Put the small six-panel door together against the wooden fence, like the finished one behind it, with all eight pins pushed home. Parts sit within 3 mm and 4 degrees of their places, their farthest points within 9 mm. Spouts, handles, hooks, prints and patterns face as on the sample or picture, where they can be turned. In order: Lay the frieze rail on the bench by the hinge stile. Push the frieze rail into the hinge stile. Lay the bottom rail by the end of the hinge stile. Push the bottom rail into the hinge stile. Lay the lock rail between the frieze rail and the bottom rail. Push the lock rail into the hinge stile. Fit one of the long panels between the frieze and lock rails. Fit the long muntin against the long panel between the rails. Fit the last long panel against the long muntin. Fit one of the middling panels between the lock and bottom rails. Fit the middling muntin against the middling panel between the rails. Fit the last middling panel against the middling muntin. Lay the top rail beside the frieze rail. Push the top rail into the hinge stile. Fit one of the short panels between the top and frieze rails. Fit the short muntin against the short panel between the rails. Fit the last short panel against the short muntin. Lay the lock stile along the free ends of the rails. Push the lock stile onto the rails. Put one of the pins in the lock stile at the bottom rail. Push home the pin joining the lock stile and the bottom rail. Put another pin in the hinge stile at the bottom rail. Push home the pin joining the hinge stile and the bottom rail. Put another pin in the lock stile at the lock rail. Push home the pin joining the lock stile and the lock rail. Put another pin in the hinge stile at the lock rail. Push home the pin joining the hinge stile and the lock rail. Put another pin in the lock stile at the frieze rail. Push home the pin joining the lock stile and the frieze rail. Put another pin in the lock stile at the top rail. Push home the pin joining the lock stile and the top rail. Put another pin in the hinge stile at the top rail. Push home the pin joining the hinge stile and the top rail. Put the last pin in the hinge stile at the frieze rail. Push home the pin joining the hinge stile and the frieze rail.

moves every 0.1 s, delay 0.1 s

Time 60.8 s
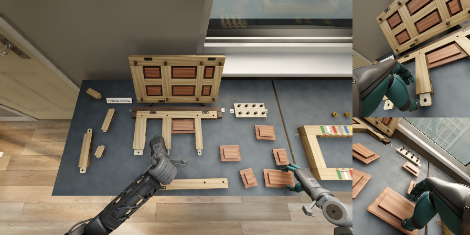C569 R625685247500600500506500600055t515511625i523582625m506581625r490540566e597604144 L479682283500600500537500407047t515484624i523422625m506422625r490460566e419646199 E500569

L452500523500482501500
L452500522500482501500
L453499523501482500500
L453499523500482500500
L453500523500481500500e499500514
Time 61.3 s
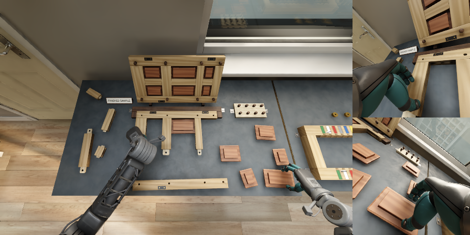C569 R625685247500600500506500600055t515511625i523582625m506581625r490540566e597604144 L453682295501600500566500425047t515484624i523422625m506422625r490460566e417646202 E500569

L453500523500481501500e498500517
L452499523500482501500e499500518
L453500523500482500500e500500520
L453500522500482500500
L454500522501482501500
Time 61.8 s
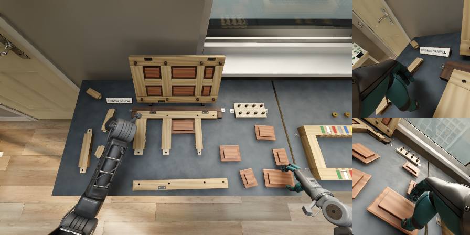C569 R625685247500600500506500600055t515511625i523582625m506581625r490540566e597604144 L427682308501600500588499452047t515484624i523422625m506422625r490460566e417646211 E500569

L458501520501484501500
L465504516500487500500
L476508511500491500500
L487509507500495501500
L495506502
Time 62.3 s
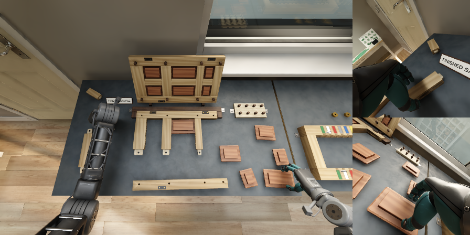C569 R625685247500600500506500600055t515511625i523582625m506581625r490540566e597604144 L407684317501600500597499477047t515484624i523422625m506422625r490460566e418645221 E500569

hold
L500500500500500500500
hold
L501502503
L502506509501499502500
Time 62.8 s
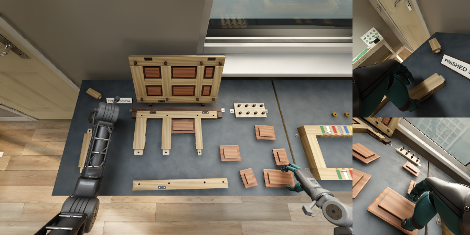C569 R625685247500600500506500600055t515511625i523582625m506581625r490540566e597604144 L406686318500600500598500479047t515484624i523422625m506422625r490460566e418645222 E500569

L502510513
L501513510
L500511504500500501500
L500506500
hold
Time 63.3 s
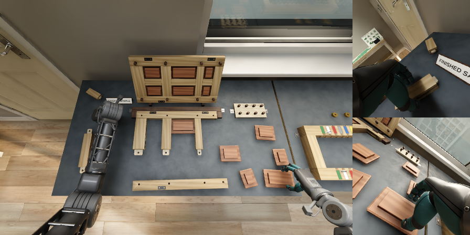C569 R625685247500600500506500600055t515511625i523582625m506581625r490540566e597604144 L406691322498600500598502480047t515484624i523422625m506422625r490460566e420645226 E500569

hold
L500500500
Lt500494500i500505500m500505500
hold
Li500505500m500505500
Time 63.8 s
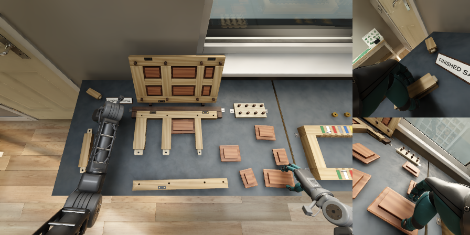C569 R625685247500600500506500600055t515511625i523582625m506581625r490540566e597604144 L407691322497600500598503480042t515481624i523425625m506424625r490460566e420645226 E500569

Lt500496500i500505500m500505500
Lt500497500i500504500m500505500
Lt500497500i500505500m500505500
Lt500501500i501500500m500501500
Lt500495499i500501500m500502499
Lt501489498i499504499m500504498r500500497
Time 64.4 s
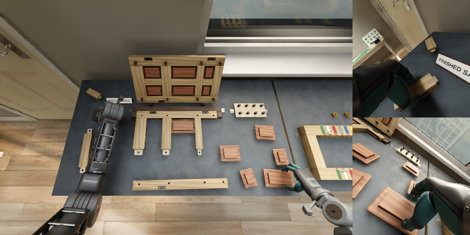C569 R625685247500600500506500600055t515511625i523582625m506581625r490540566e597604144 L406691322497600500598503480032t515478625i524431626m506431626r490460566e420645226 E500569

Lt501485497i499507499m500506498
Li499507498m500506498r500500497
Lt501486497i499508498m500508498r500500497
L500495500
L500484500r500500497e494499501
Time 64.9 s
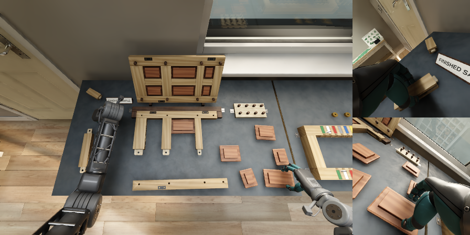C569 R625685247500600500506500600055t515511625i523582625m506581625r490540566e597604144 L406691322497600500598503480030t515476624i523431625m506431625r490460562e420645226 E500569

L504475498500502500500r500499497
L516473492500507500500
L530479484500511500500r500499498
L541489477500515500500
L547497475499518500500i500507499r500499498
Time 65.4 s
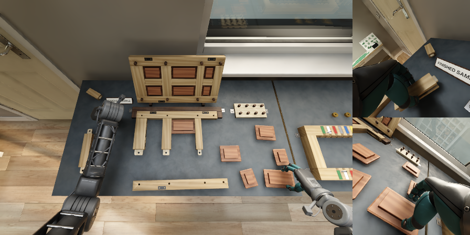C569 R625685247500600500506500600055t515511625i523582625m506581625r490540566e597604144 L413680319497600501596503471030t515476624i523432625m507432625r490458558e418645223 E500569

L548500475499519500500e499502475
L548501476500519500500e497501477
L547501475500518500500e498501479
L548500475500518499500e499500481
L548500475500519499500
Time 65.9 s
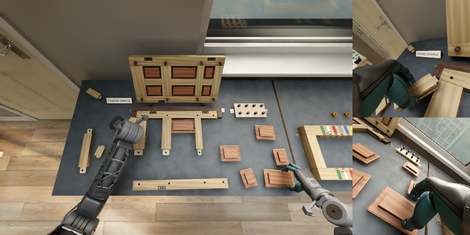C569 R625685247500600500506500600055t515511625i523582625m506581625r490540566e597604144 L438679305497600502580503441030t515476624i524432626m507432626r490458556e418646209 E500569

L547500475499519500500
L547500476499518500500
L548500476500518500500
L548501475500519499500e501500493
L547500475500519499500e501500496
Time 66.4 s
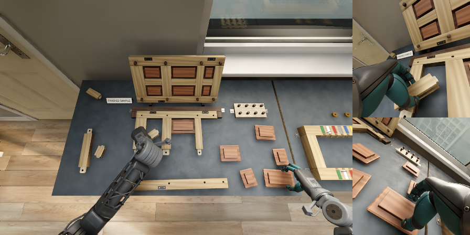C569 R625685247500600500506500600055t515511625i523582625m506581625r490540566e597604144 L464679292498600502555503417030t515476624i524432626m507432626r490458556e419647202 E500569

L547500475500519500500e504501498
L548500476500518500500e507501499
L548500476500518500500
L548501475499519500500
L547502475499519500500
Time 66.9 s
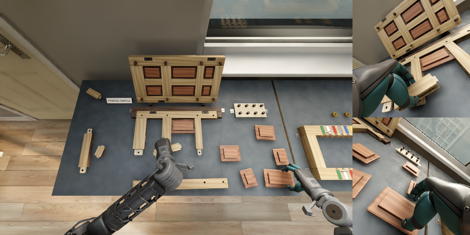C569 R625685247500600500506500600055t515511625i523582625m506581625r490540566e597604144 L490679278499600503523503403029t515476624i524432626m507432626r490458556e422647201 E500569

L541507479500516499500
L526519487500510499500
L512527494500505499500e498500502
L503525498
L500517500
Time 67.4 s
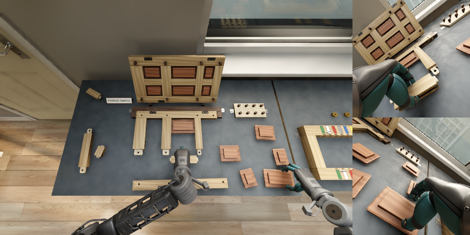C569 R625685247500600500506500600055t515511625i523582625m506581625r490540566e597604144 L507687269500600503500503400029t515476624i524432626m507432626r490458556e425648201 E500569

L500508500
hold
hold
R492503499501500500500e487509497 L498501505
R485507498502500500500e475516496 L497500511
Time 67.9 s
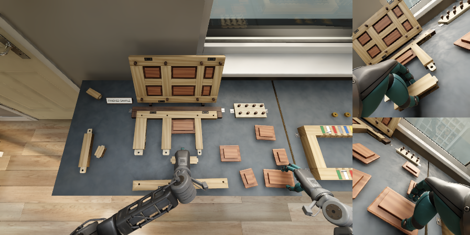C569 R625685247500600500506500600055t515511625i523582625m506581625r490540566e597604144 L507691269501600503500503400029t515476624i524432626m507432626r490458556e425647201 E500569

R486511499e477517499 L496500516
R494512500e486513502 L498500518
R500507500e493508502 L501500518
Rt500501500 L501500517
R500503499t499502500 L499500519
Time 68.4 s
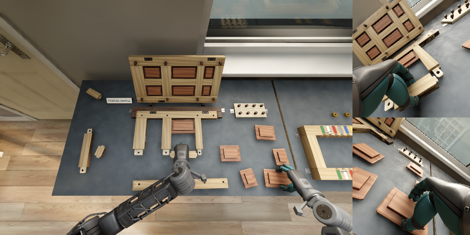C569 R620689246500600502507498600056t516510625i523582625m507581625r490540566e588611144 L507691276501600503500503400029t515476624i524432626m507432625r490458556e426648205 E500569

Rm500501501 L499500524
L499500525
Rt499502500 L498499528i499504498m499504498r500499500
R499503500500500500500 L498499529
Rt498502500 L499499530501500501500
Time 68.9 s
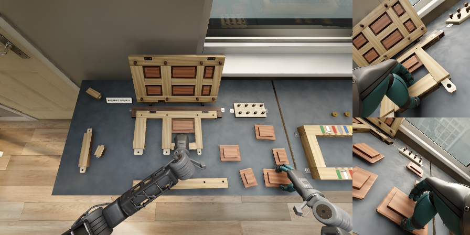C569 R620689246500600502506498600056t516511625i523582625m507582625r490540566e588611144 L507691287501600502500502400030t516479625i524434625m506434625r490457556e429648212 E500569

L498499528e504498520
Rm499501501 L498499526
Rm499501500 L498499521
L498499516t500483496i500503500m500502500
L498499510
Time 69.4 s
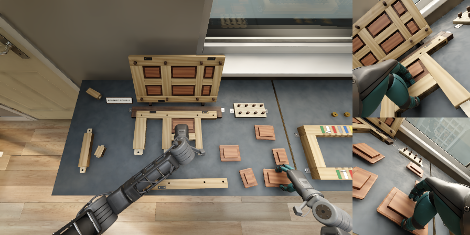C569 R620689246500600502506498600056t515511625i523582625m506582625r490540566e588611144 L507691299500600502499502400030t516478625i523434624m506434624r490457556e432647221 E500569

hold
hold
Rt500506500i500495500m500496501e498503501 L499500501t500487497i500502499
R501502501t500505500e495505501 L500500499t500496500i500501500m500501500
Ri500495500m500495500e496504501 Lt500501500i500499500m500499500
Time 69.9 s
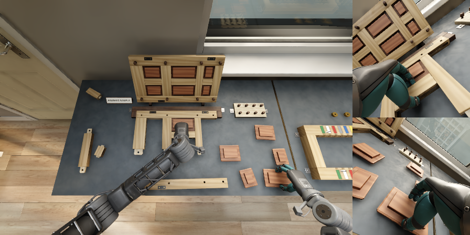C569 R620689246500600502506498600054t515511625i523579625m506582625r490540566e587611144 L507691301500600502500502400030t516478624i524433625m506433625r490457556e432647221 E500569

Ri500495500m500495500 L500498500t500504500i500497500m500497500
Ri500495500m500495500 L500488499499500500500t500505500i500495500m500495500
Ri500500499m500495500 L498476499i500493500m500493500r500502504
Rt500501500i500501500m500495500 L490470498498500500500t499501500r500501505e490499506
R500503499m500495500 L478471496r500501505e475496511
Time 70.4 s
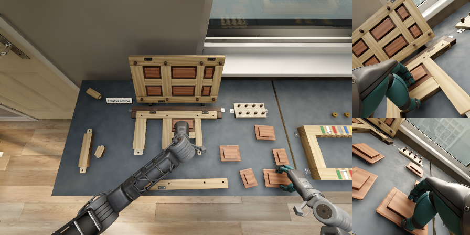C569 R620689246500600502507498600050t515511625i524576625m506576625r490540566e586612144 L507684300500600502500502400042t516483625i524426625m506426625r490458558e433647221 E500569

Rt500505499i500498500m500498499 L463482493t499499500r500501505e466497497
Rt500511499i500495499m500496499r500500498 L453494490r500501505e462497482
Rt501518498i499492499m500494498r500500497 L448500488r500501504
Rr500500497 L447499490
Rt501517498i499492499m500492498r500500497 L447500490
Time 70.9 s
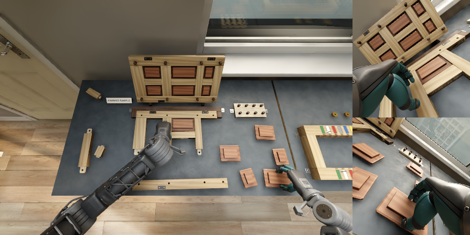C569 R621689246500600502507498600046t515513624i524574625m506575625r490540563e586612144 L484677296500600501500501400043t515482625i524425625m506425625r490459566e415645218 E500569

Rt501515498i500492498m500492498r500500497 L447500489
Rr500500497 L447500489499500500500
R499501499 L447499490
R499490499i499492499r500501497e489505499 L447500490e453467482
R498478500e485505497 L447500489
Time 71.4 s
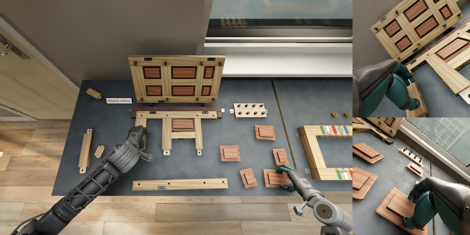C569 R620689246500600501506499600043t515515624i524573625m506573625r490540559e586612144 L456677291501600500500500400043t515482625i524425625m506425625r490460566e390635206 E500569

R486473506e486502496 L447500490
R473475511500499500500i499493499r500501499e487503497 L448500490
R459484517 L448500490
R452494520500499500500 L448500490500501501500
R453498519r500501499 L452500491
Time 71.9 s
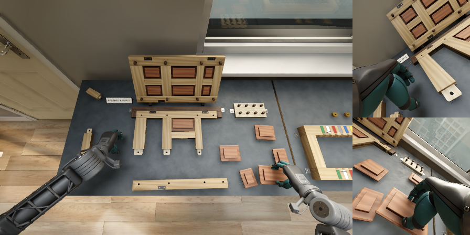C569 R607678252500600502506498600043t515515624i524573625m506573625r490542557e578615144 L428676286500600500500500400043t515482625i524425625m506425625r490460566e367610197 E500569

R458499517 L458500492e480450496
R459499517501499500500e491510507 L462500492e492467485
R455500519e506506507 L461500492e502485470
R451499518500499500500e512506509 L463500492e507496466
R448499516e511508511 L470500494500500500500e508501472
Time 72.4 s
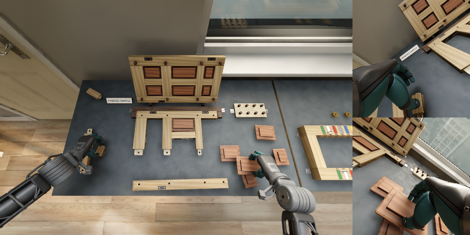C569 R583678262500600502504498600043t515515624i524573625m506573625r490543556e572622148 L405676281500600500499500400043t515482625i524425625m506425625r490460566e359589190 E500569

R447499514500499500500e511510513 L480500497e507503482
R447500510e510510514 L491500499e504502492
R446499506500499500500e502510513 L498500500e501501498
R445499501e499510512
R445500497500499501500e500510512
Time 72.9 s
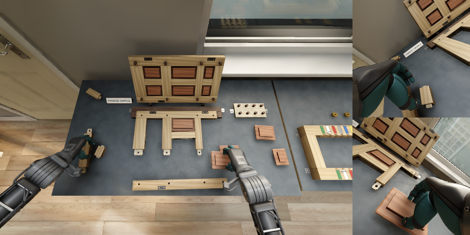C569 R554678268501600502503498600043t515515624i524573625m506573625r490543556e575627154 L398676280500600500499500400043t515482625i524425625m506425625r490460566e361590182 E500569

R446500494e497511512
R446499493500499500500e492512513
R445499493500498500500e493513517
R445500493e495515522
R447502493e492516524
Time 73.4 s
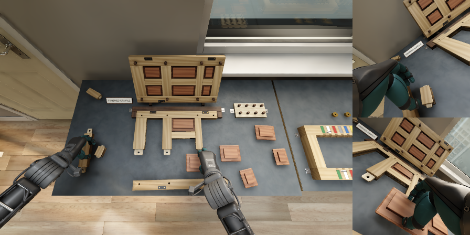C569 R524678265500600502501498600043t515515624i524573625m506573625r490543556e573634161 L398676280500600500499500400043t515482625i524425625m506425625r490460566e361590182 E500569

R455509494e492514523
R471522496e501510519
R488529498e505505512
R498525499
R500516500
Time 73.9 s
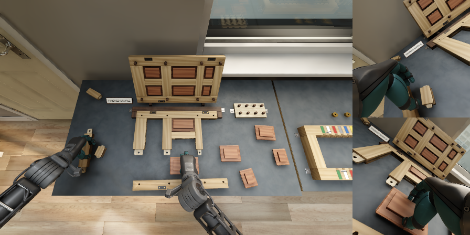C569 R508687263500600502501498600043t515515624i524573625m506573625r490543556e571640172 L398676280500600500499500400043t515482625i524425625m506425625r490460566e361590182 E500569

R500508500
R500502500
hold
hold
R501501505
R501501511
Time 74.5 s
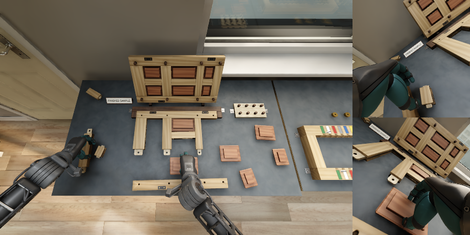C569 R508690263500600502501498600043t515515624i524573625m506573625r490543556e571640172 L398676280500600500499500400043t515482625i524425625m506425625r490460566e361590182 E500569

R501501515
R501500517e503507518
R501501518e508508525
R501500519e505507522
R500500520e498506518
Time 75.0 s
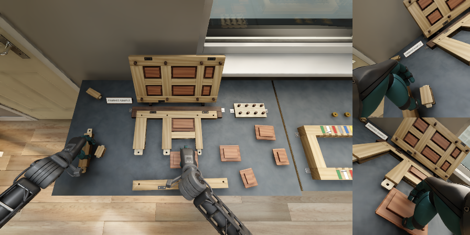C569 R508690271500600502501498600043t515514624i524573625m506573625r490543556e572643180 L398676280500600500499500400043t515482625i524425625m506425625r490460566e361590182 E500569

R499501523
R499500528e496507525
R500500531e503506534
R501500528e504504530
R501500521t503516498m500494499e500502520
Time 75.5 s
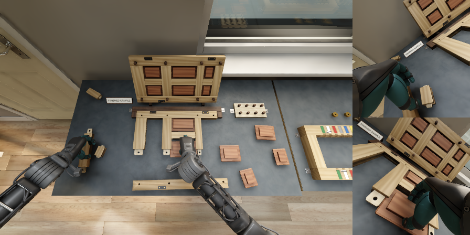C569 R508690285500600502501499600043t515514624i524573625m506573625r490543556e572646193 L398676280500600500499500400043t515482625i524425625m506425625r490460566e361590182 E500569

R500500514
R499500512
R499500510
Rt501517498i500496499m500498499
hold
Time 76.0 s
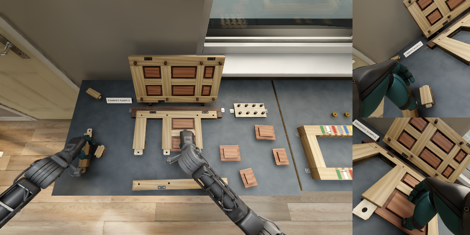C569 R508690290500600502501498600043t516513624i523571625m506570625r490543556e571647199 L398676280500600500499500400043t515482625i524425625m506425625r490460566e361590182 E500569

hold
R499500501t500513499i499496500m500498500
R498500500t500504500i500499500m500499500
Rt500499500i500501500m500501500
R499499500t500497500i500503500m500503500
R500490500499500500500t501496500i500505500m500506500
R504480499t500496500i500510500m500512500r500498504
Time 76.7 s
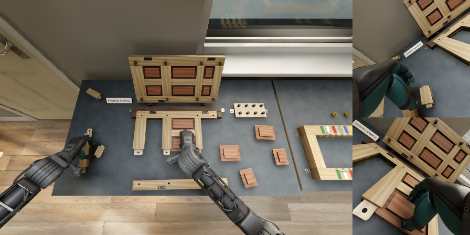C569 R508689290500600502501498600047t516510624i524572625m506571625r490543556e571647199 L398676280500600500499500400043t515482625i524425625m506425625r490460566e361590182 E500569

R518480496499500500500t499500500m500509500r500497506
R535487492t499503500i500504500m500505501r500498508
R546494490
R549499490499499500500t500503500m500499500r500500504
R549501490
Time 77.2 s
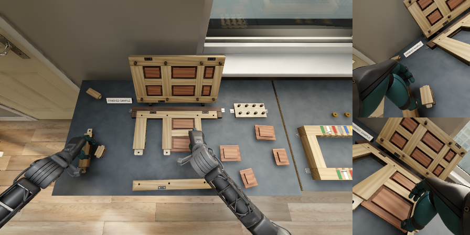C569 R521682288500600501501499600057t515510624i524582625m506583626r490540564e580645195 L398676280500600500499500400043t515482625i524425625m506425625r490460566e361590182 E500569

R550501490e543478483
R550500490e543474484
R550500490e541471484
R550501490e539468483
R549501490e537465484
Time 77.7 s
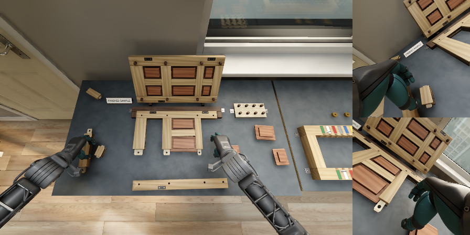C569 R547682282500600500500500600055t515512624i524582625m506582625r490540566e603632185 L398676280500600500499500400043t515482625i524425625m506425625r490460566e361590182 E500569

R545502491
R539504493
R527508495
R516510497
R507508498
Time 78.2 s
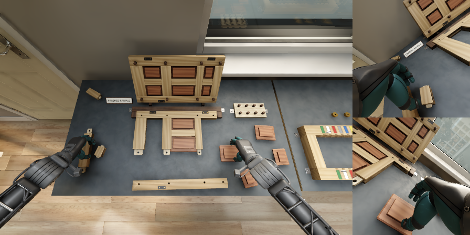C569 R569683277500600500500500600055t515512624i524582625m506582625r490540566e618616178 L398676280500600500499500400043t515482625i524425625m506425625r490460566e361589182 E500569

hold
hold
hold
hold
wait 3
R491504499501500500500
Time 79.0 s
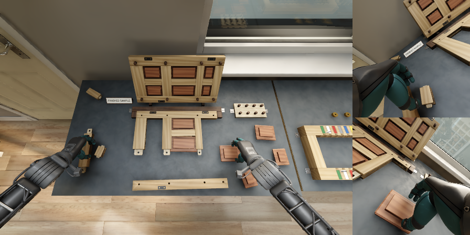C569 R571685277500600500500500600055t515512624i524582625m506582625r490540566e618615177 L398676280500600500499500400043t515482625i524425625m506425625r490460566e361590182 E500569

R485508498502499500500
R487511498
R494512499
R499508500
hold
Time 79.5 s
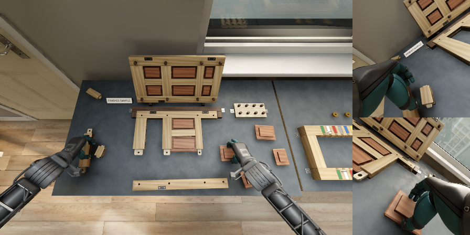C569 R566689277500600502499498600055t515511624i524581625m506581625r490540566e614620176 L398676280500600500499500400043t515482625i524425625m506425625r490460566e361590182 E500569

Rm501501501
hold
Rt500505500i500495500m500496501
Rm500495500
R500502499i500495500
Ri500495500m500495500
Rt500505500i500499500m500495500
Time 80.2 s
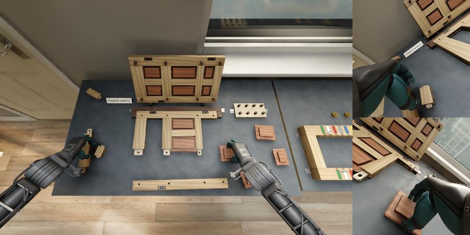C569 R566689277500600502499498600050t515511624i524576626m506577625r490540566e613620176 L398676280500600500499500400043t515482625i524425625m506425625r490460566e361590182 E500569

Rm500501500
Rt500504500i500498500m500499500
Rt501510499i500495499m500496499r500501498
Rt501515499i499492499m500493499r500500497
Rt501516498i499492499m500493498r500500497
R501503499t501516498i499492499m500493498r500500497
Rt501515498i499491499m500492499r500500497
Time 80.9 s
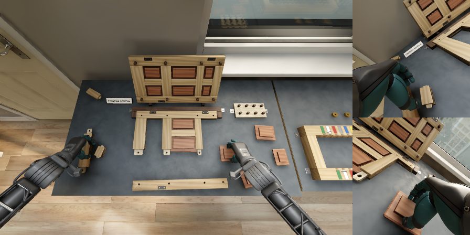C569 R566689277500600502499498600044t515516624i523575625m506575625r490540563e613620176 L398676280500600500499500400043t515482625i524425625m506425625r490460566e361590182 E500569

R501501498t501514498r500500497
R501492498r500501497
R498480498m500493498r500501497
R487473499
R474474497t501515498r500501498e493508503
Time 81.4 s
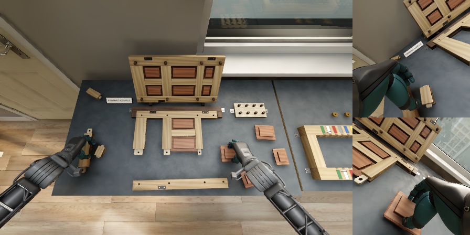C569 R565684276500600502499498600043t515516624i523574626m507574625r490541558e615618176 L398676280500600500499500400043t515482625i524425625m506425625r490460566e361589182 E500569

R460484495e481520503
R451494493e469529502
R447499493e462531501
R448499492e460528502
R449499492e459525502
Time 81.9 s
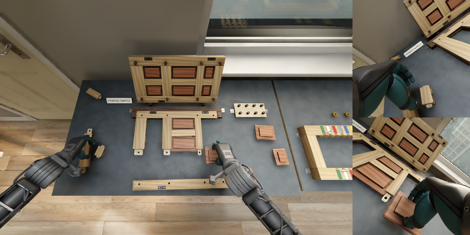C569 R542678273500600502499498600043t515516624i523574626m507574625r490542556e603629177 L398676280500600500499500400043t515482625i524425625m506425625r490460566e361590182 E500569

R448499492e459522503
R448500493e458519504
R448500493e458516503
R448500493e458513504
R448499492500501501500e466512512
